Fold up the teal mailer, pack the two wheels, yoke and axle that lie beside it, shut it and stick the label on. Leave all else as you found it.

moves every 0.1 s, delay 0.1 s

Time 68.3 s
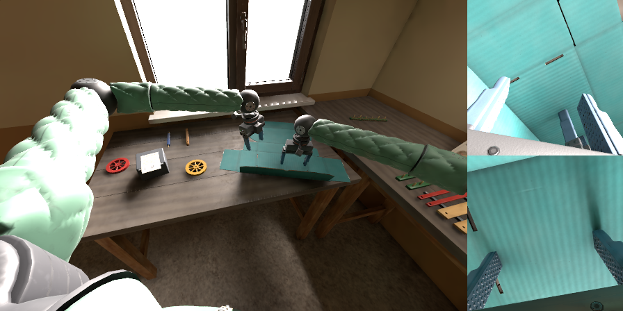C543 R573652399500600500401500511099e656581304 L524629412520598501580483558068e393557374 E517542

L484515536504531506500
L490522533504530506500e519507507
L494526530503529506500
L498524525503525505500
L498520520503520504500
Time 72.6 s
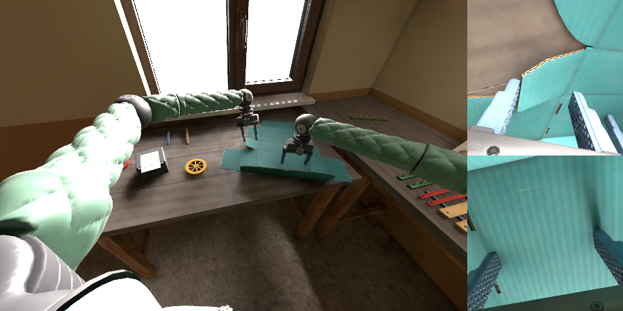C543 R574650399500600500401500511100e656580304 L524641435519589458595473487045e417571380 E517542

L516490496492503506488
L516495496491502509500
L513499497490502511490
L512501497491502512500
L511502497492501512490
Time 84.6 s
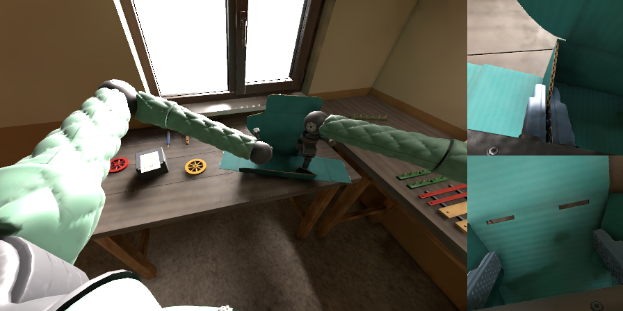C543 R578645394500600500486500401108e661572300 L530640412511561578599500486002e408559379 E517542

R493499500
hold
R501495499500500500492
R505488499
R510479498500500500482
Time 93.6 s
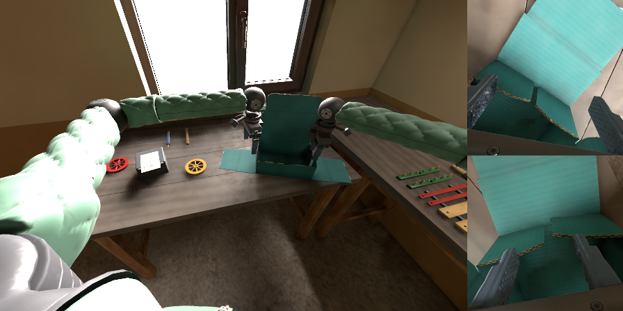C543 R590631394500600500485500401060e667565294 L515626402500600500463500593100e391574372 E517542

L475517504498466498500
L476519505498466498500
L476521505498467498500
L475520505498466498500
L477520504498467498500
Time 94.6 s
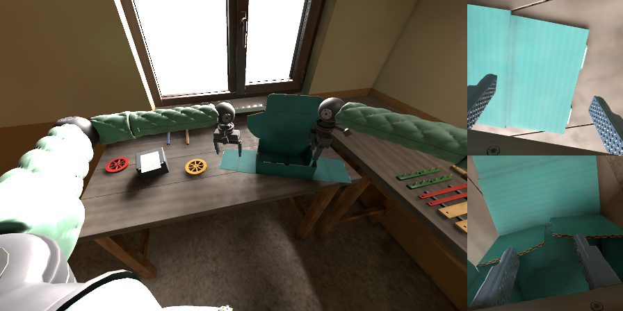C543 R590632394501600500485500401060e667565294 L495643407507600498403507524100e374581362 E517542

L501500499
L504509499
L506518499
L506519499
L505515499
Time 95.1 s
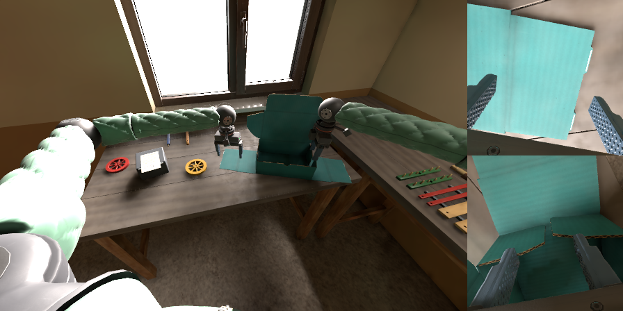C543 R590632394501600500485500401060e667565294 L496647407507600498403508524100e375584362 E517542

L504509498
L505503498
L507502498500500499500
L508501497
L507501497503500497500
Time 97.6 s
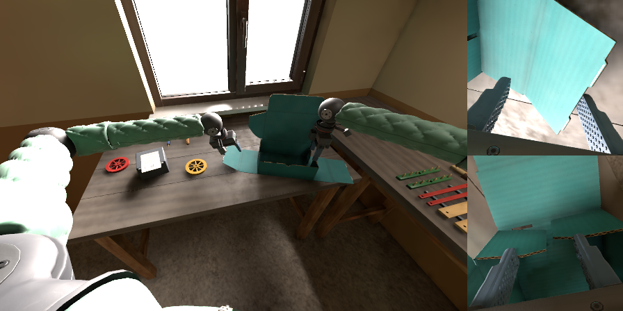C543 R590632394500600501485501401060e668565294 L500637407540587528408538513069e359584351 E517542

L521495496500501496495
L523498496
L522496496
L518488497
L516479497500500500496
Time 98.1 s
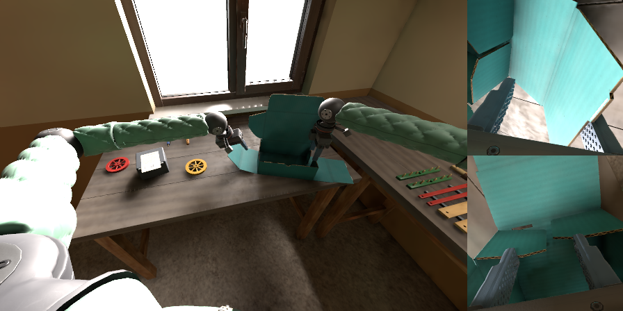C543 R590632394500600501485501401060e668565294 L510634406544585527410542514064e365586355 E517542

L519473497
L524472496e522494517
L529476495e525496518
L531481494501500500493e528498518
L532488494
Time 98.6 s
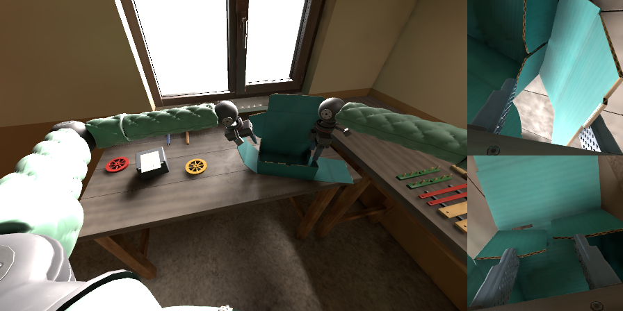C543 R590632394500600501485501401060e667565294 L521623404544585527410542514054e376583362 E517542

L531492495500500499496
L528498495499500498500
L526502495499500496494
L520506496500500496500
L512507498500500497482
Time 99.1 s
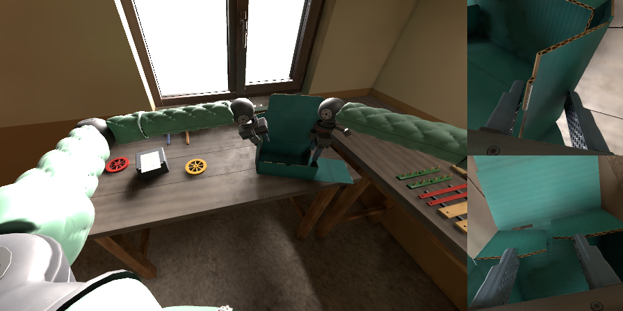C543 R590631394500600501485501401060e667565294 L535621402547584527412545514045e386587367 E517542

L504509499500500498500
L500513499500500499490
L497516500500500501490
L493519500500500506490e502501501
L492520500502500514490e514494508
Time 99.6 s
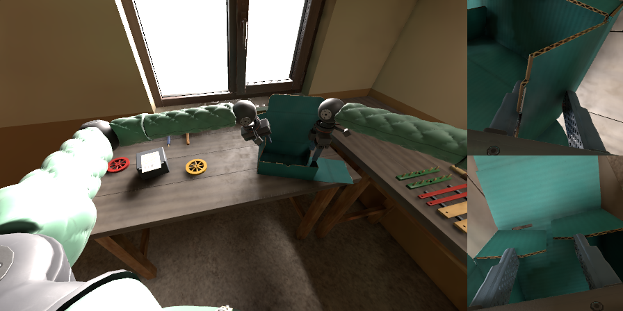C543 R590632395500600501485501401060e667566295 L535621403546584528411544514040e386586368 E517542

L493520500503500522490e527489515
L494518500503501523500e531489516
L492516500503501521508e526489513
L489512501502500514500
L486507501501500507523
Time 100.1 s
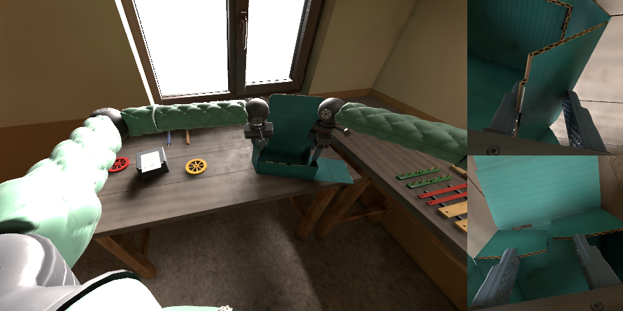C543 R590631395500600501485501401059e667565295 L530625403513594533402509516041e397577375 E517542

L484504502500500501500
L485502501499500497526
L488502501499500492500
L492504500498500488500
L496504500499500490500
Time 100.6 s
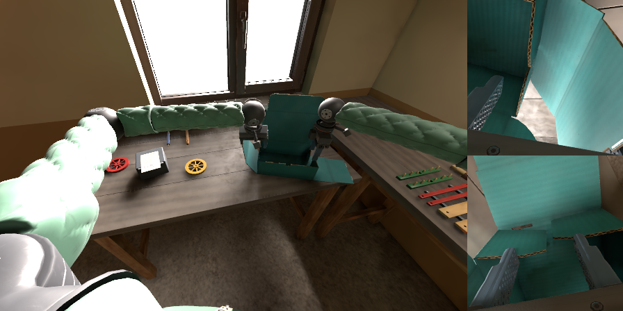C543 R590631394500600501485501401060e667565294 L523628404517593532402512515088e388580370 E517542

hold
L501499499500500499500
hold
L500498499500500499500
L497495499499500492500
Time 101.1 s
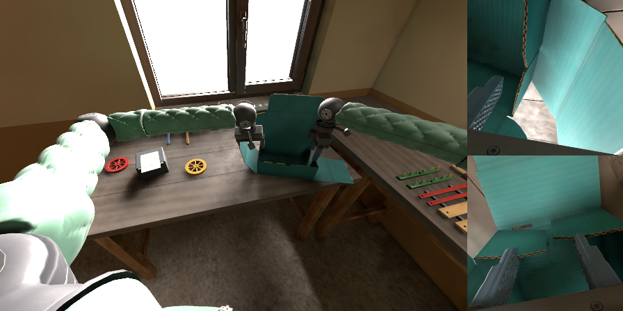C543 R590631394500600501485501401060e667565294 L522628404523592531403519515088e385581368 E517542

L493490499497500486500
L489486500497500485500
L489483501498500487500
L491484501499500491500
L495487500499500495500e490496495
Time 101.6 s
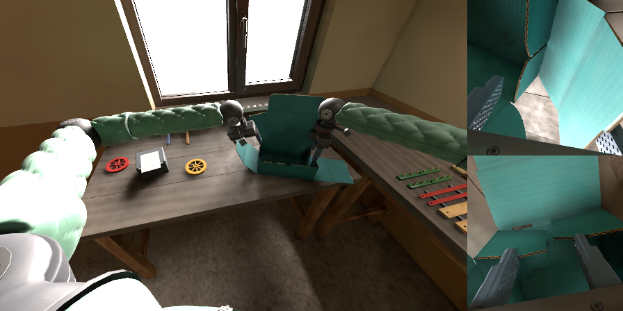C543 R590631394500600501485501401060e668565294 L518622404542586528409540514088e372583360 E517542

L499492499
hold
hold
hold
hold
L510493498501500500500
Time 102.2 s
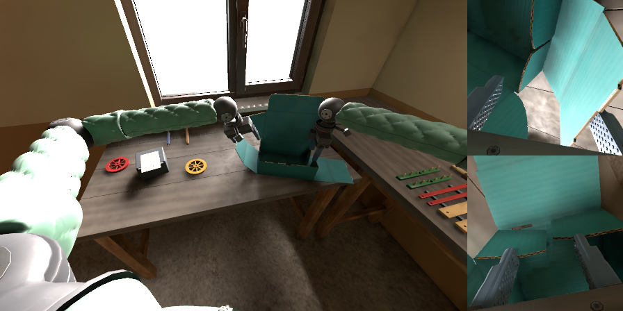C543 R590631394500600501485501401060e667565294 L517620404544585527410542514088e371581360 E517542

L519488497
L527486495
L529488495500501500496
L529492495
L528496495500500500492
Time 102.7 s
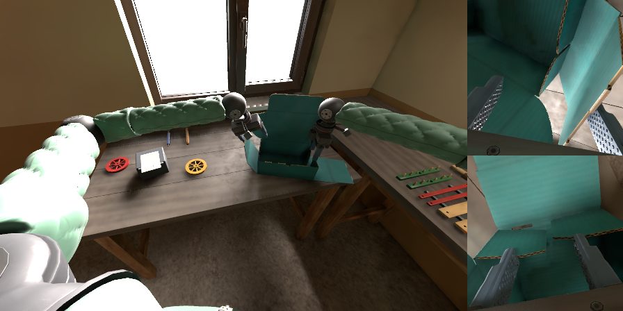C543 R590631394500600501485501401060e667565294 L528615403545585527411542515088e382581366 E517542

L525502495e524504511
L522505495500500499496e521503509
L518507496e516507506
L514509497500500498496
L511509498500500498500
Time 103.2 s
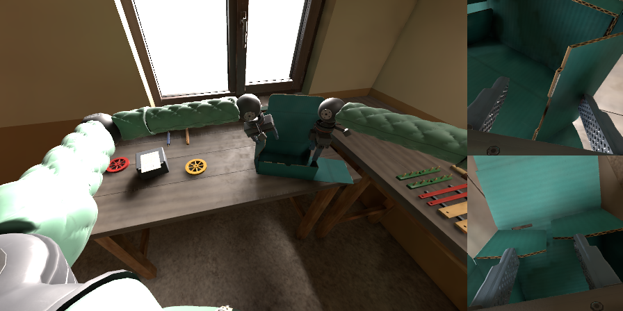C543 R590631394500600501485501401060e667565294 L538617401545585527411543515076e389583370 E517542

L508510498500500497496
L504509499500500497500
L501508499
L500504499500500499500
hold
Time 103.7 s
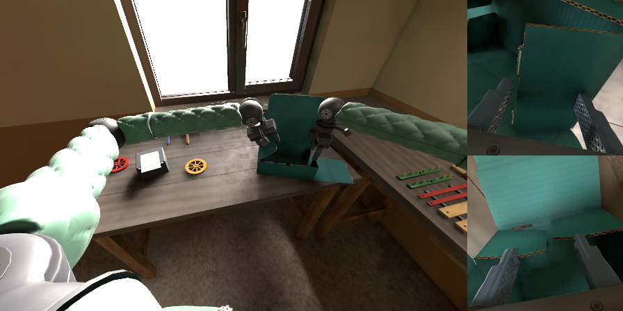C543 R590631394500600501485501401060e667565294 L542621401548583527412546515067e391587369 E517542

L500502499499500499500
hold
hold
L505500498
L510499498500500500491
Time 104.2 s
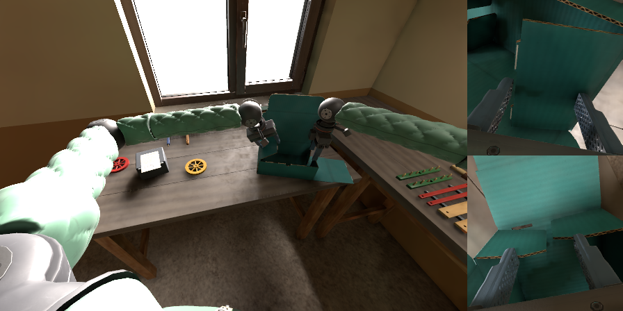C543 R590631394500600501485501401060e667565294 L541621401549583527413547514067e391587369 E517542

L511500497
L509503498500500500469
L503505498
L499506499500500499479
L494506500500500500500
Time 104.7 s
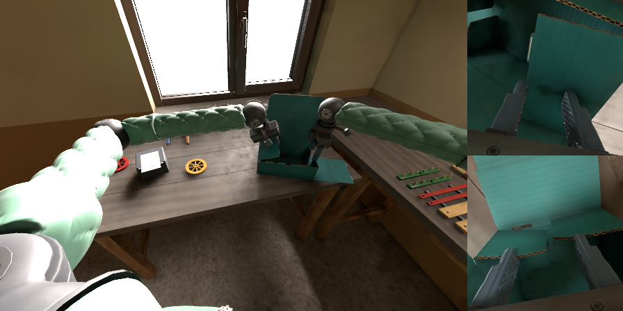C543 R590631394500600501485501401060e667565294 L544623400548583527412546514028e393589370 E517542

L493505500500500502488
L492505500501500506500
L493504500502500510500e511489507
L496502500503500517500
L498501499503500522511
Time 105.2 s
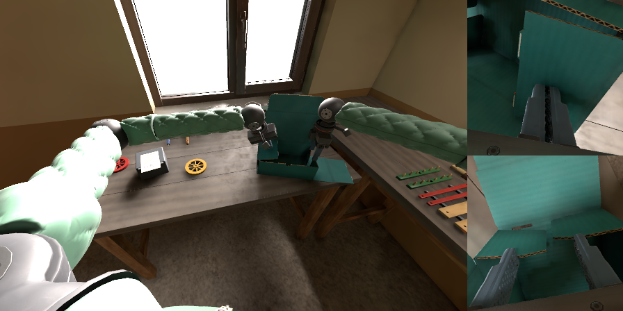C543 R590631394500600501485501401060e667565294 L541625401542586528409540515003e393587370 E517542

L496501500503500523500
L490500501503500521533
L486498502503500516500
L484498502502500511529
L484500502500500504500
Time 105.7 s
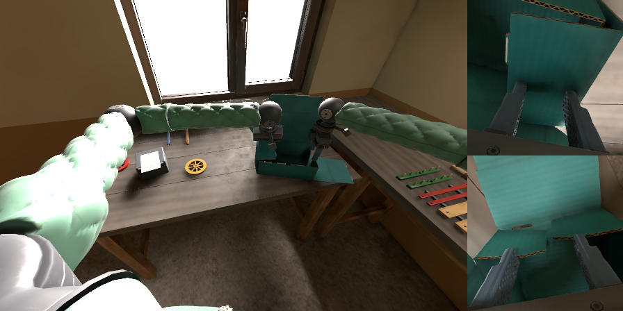C543 R590632394500600501485501401060e667565294 L536626401509594534401503516049e405577377 E517542

L486502501499500497518
L490505501498500490500e475510490
L497506500498500486500e475513489
L499504500499500489500
hold
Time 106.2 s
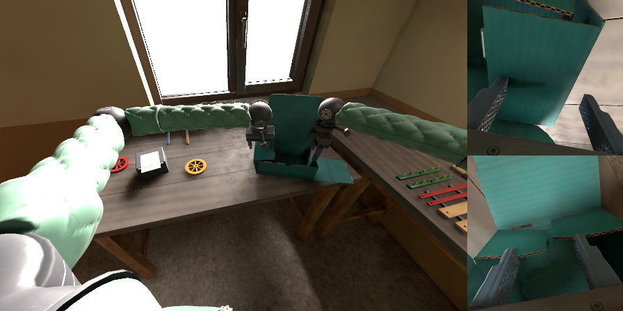C543 R590631394500600501485501401060e667565294 L531628402520593531403516516078e395580373 E517542

hold
hold
L501499499
L501500499499499498500
L502503499498499490500
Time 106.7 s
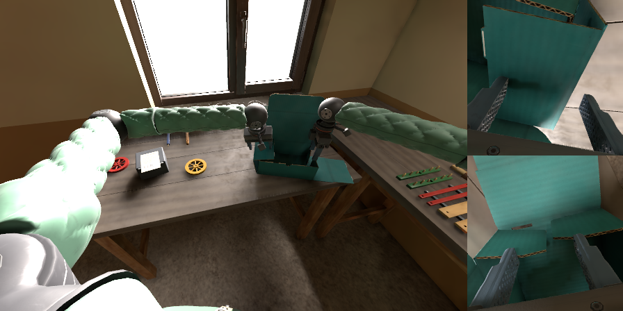C543 R590631394500600501485501401060e667565294 L531628402522592531403518516078e394581372 E517542

L503506499497499483487
L504506499497500481500
L507503498498500484473
L508501498499500490500
L508501498499500497500
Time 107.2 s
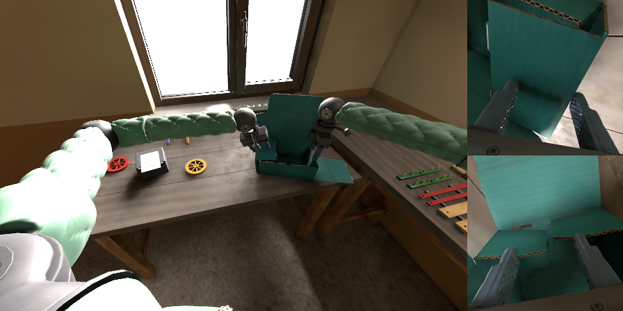C543 R590631394500600501485501401060e668565294 L534630402545585528411543514052e385589366 E517542

L506506498501500507500
L504511499502500514500e524494513
L503515499503500518500e531491516
L500516499503500519493
L499518499503500519500
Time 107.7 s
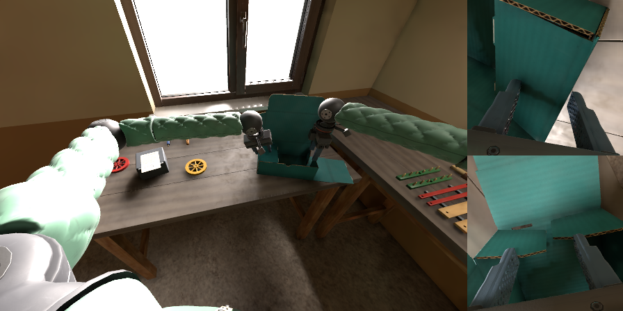C543 R590632394500600501485501401060e667566294 L535635402530591530405527515051e396586372 E517542

L498517499503500517484
L497519500502500515500
L498521500501500511500
L499520500501500506500
L498515500500500502490
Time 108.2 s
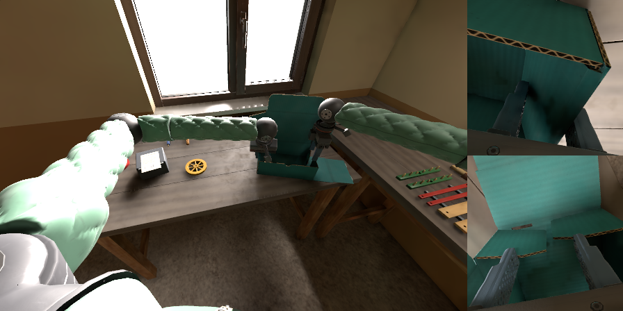C543 R590632394500600501485501401060e667565294 L534644402506594533401501515036e406586375 E517542

L497507500e501502500
L497503500500500500490
L495502500500500501490
L494500500500500501490
L493499500500500502490
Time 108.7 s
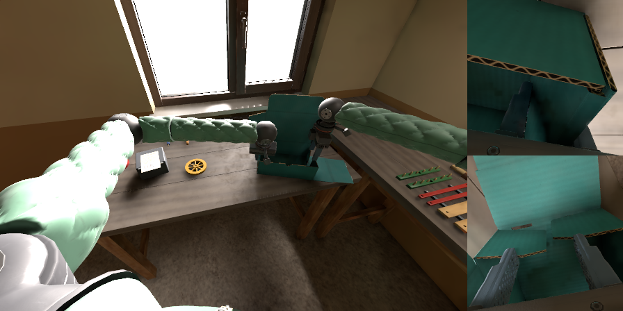C543 R589631394500600501485501401060e667565295 L533645402507594533401501515028e404585375 E517542

L492498500500500502490
L493498500500500502490
L495500500500500502490
L496505500500500502491
L497509500500500502492
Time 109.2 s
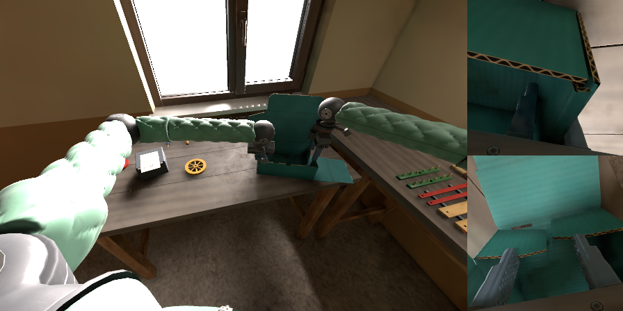C543 R589631394500600501485501401060e667565294 L531645402507594533401502515016e402585374 E517542

L497513500500500502492
L497516500500500502493
L498519500500500502493
L499516500500500501494
L499514500500500501495
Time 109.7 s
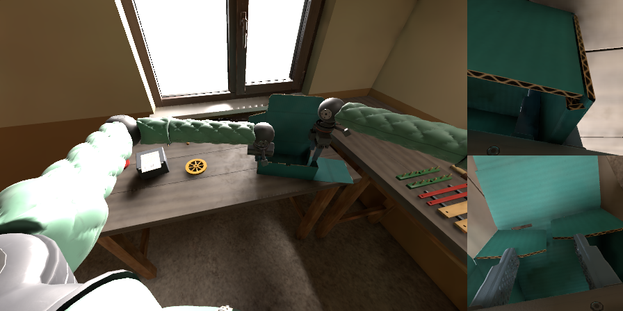C543 R590631395500600501485501401060e667566295 L531647403506594534401501515011e403587375 E517542

L499513500500500501495
hold
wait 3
L499507500
L500501500
L500496500
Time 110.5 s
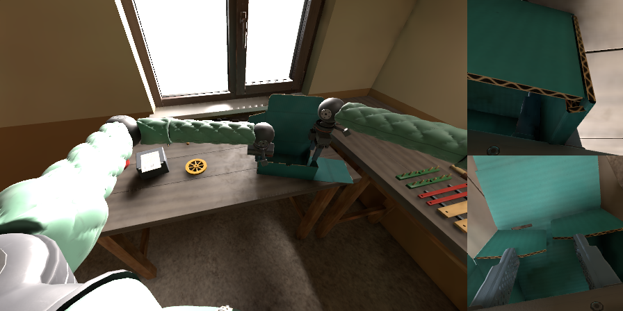C543 R590631395500600501485501401060e667566295 L531647403506594533401500515010e403587375 E517542

L500493500e503495502
L500492500
hold
hold
hold
